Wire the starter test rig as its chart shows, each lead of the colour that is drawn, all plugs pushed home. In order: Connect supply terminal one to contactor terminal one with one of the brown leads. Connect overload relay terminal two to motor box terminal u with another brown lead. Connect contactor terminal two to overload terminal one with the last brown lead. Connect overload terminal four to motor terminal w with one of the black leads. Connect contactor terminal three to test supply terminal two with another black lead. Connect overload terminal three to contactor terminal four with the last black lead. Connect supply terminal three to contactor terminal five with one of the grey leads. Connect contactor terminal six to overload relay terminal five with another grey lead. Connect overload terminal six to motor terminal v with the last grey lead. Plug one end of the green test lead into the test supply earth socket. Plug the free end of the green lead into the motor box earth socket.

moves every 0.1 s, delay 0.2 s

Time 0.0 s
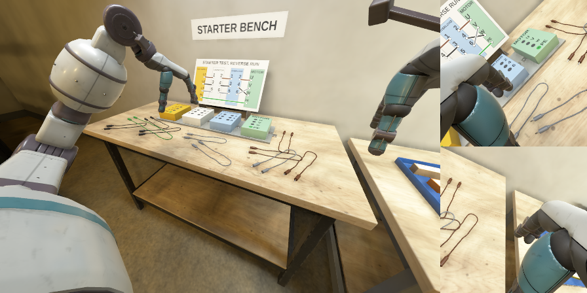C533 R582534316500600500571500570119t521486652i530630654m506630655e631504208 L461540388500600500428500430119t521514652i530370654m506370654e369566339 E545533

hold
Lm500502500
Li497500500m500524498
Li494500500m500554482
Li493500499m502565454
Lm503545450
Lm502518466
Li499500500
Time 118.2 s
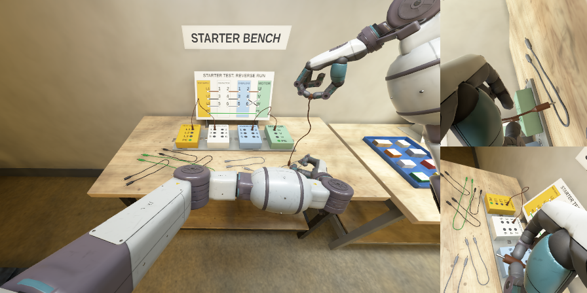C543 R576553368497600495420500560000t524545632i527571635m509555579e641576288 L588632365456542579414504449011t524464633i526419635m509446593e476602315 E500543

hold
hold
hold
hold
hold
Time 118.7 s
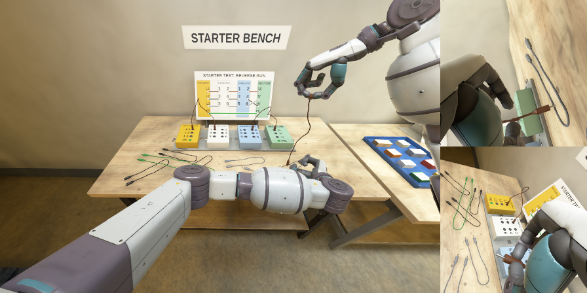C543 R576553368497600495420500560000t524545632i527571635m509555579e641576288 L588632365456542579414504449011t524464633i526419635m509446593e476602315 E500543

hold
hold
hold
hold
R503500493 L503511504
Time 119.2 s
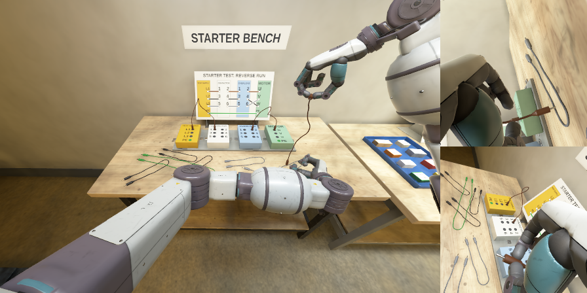C543 R576553368497600495420500560000t524545632i527571635m509555579e641576288 L588632365456542579414504449011t524464633i526419635m509446593e476602315 E500543

R506500486 L505522509e505515489
R508500482 L505529513e504523483
R508500483 L502527515
R505500489 L497522517
L493517517
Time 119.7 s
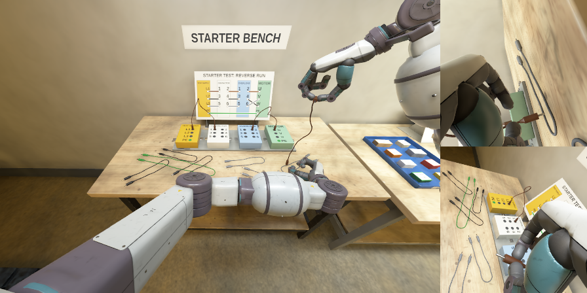C543 R577553363497600496420500560000t524545632i527571635m509555579e644576284 L589639367455543579414504449011t524464633i526419635m509446593e478607312 E500543

L494510512
hold
hold
hold
L500500499
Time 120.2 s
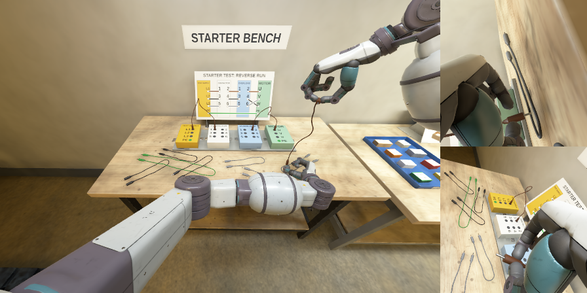C543 R578553361497600495420500560000t524545632i527571635m509555579e645576281 L588646374456543579414504449011t524464633i526419635m509446593e477610310 E500543

hold
hold
R500500501
hold
hold
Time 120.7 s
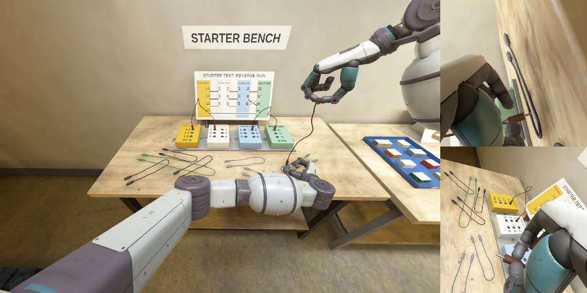C543 R578553361497600495420500560000t524545632i527571635m509555579e645576282 L588646374456543579414504449011t524464633i526419635m509446593e476610310 E500543

hold
L499500508
L497500516500499500500t500499500i500502500
L495500518t500496500i500505500
L496500514
L497500508t500501500i500501500
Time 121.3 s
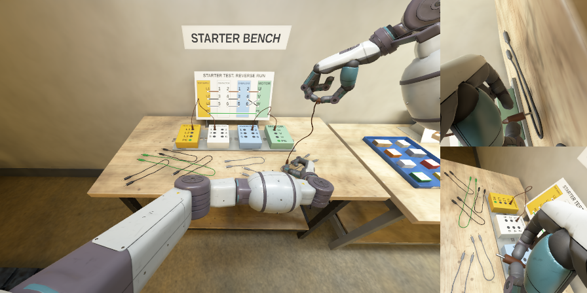C543 R578553361497600495420500560000t524545632i527571635m509555579e645576282 L587646377455542579414504449011t524464633i526420635m509446593e476609311 E500543

Lt500498499i500503499m500500498
Rt503507497 Lt500500501i500501500m500499500
Lt500496500i500502500
Lt500496500i501504500m500500501
Lt500495500i501505500
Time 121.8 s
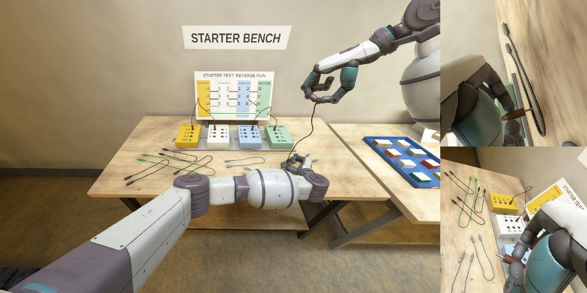C543 R579553361497600495420500560000t524545632i527571635m509555579e645576282 L586646381455543578414504448006t524461633i527424635m509446592e476609311 E500543

Li501505500
Lt500500499i500501499
Lt500497497i500504497m500500497
Lt501493496i501507496m500501496
Lt501492496i501508496m500501496
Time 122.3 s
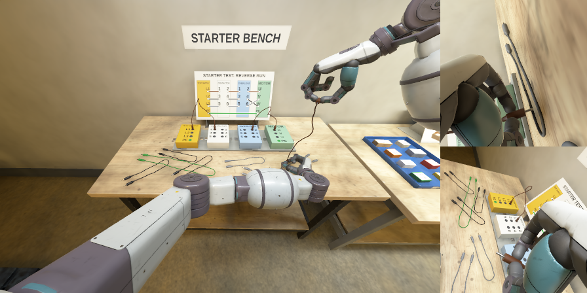C543 R579553361497600495420500560000t526545632i527571634m509555579e645576282 L586646381455543579414505449000t524457634i527428636m509446593e476609311 E500543

Lt501491497m500500496
Li501508497m500500496
Lm500500496
Lm500500496
hold
